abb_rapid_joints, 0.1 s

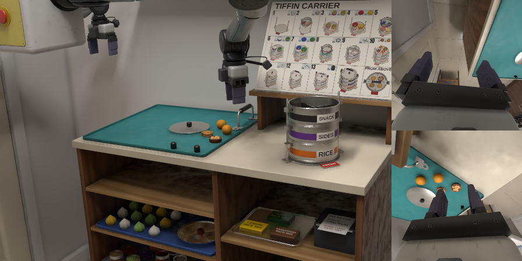R joints 88 57 -120 102 81 -59 85, 475 -350 140, 0 -1 -100, -61 -80 0, 44. L joints 54 43 -50 92 64 -103 37, 559 300 239, 0 0 -100, 0 -100 0, 94. Torso joints 489. Base. Camera -860 -1215 532, 76 58 -29, 60 -80 -5
T_ROB_R: MoveAbsJ [88.1,57.0,-120.2,102.2,80.9,-59.4,85.4], vmax, fine, tool0;
T_ROB_R: g_MoveTo 44.3;
T_ROB_L: MoveAbsJ [53.6,42.5,-49.6,92.1,63.9,-103.4,37.1], vmax, fine, tool0;
T_ROB_L: g_MoveTo 94.0;
Set_torso [488.8];
Set_base [0.0,0.0,0.0];

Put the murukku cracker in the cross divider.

T_ROB_R: MoveAbsJ [85.7,50.4,-121.0,102.3,78.2,-57.0,94.4], vmax, fine, tool0;
T_ROB_R: g_MoveTo 49.1;
T_ROB_L: MoveAbsJ [53.4,42.5,-49.7,92.0,63.8,-103.2,37.0], vmax, fine, tool0;
Set_torso [490.5];
Set_base [-0.1,0.0,0.0];
